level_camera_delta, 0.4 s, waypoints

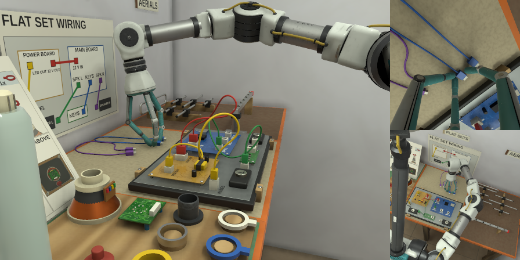R -119 290 838, 19 98 -2, 98 -19 2, 17, tips 0 -6 199, 27 16 200, -6 4 199. Base. Camera 1042, 0 29 96, 100 -1 0

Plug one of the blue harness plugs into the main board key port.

R501502500500500500491t500498500i487493500m501499500 B500500500
